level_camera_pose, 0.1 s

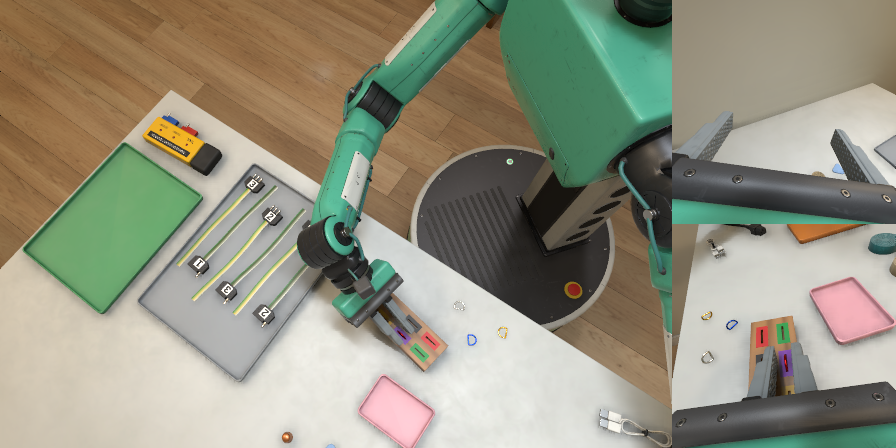R 63 944 170, 59 55 -60, -71 1 -70, 17. L 182 600 -156, -88 30 -38, -36 12 93, 110. Camera 985, -5 93 37, 100 5 0
R516736293559555440429501430017 L546650211412530462464512593110

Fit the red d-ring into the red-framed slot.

R516737293558555440428501430017
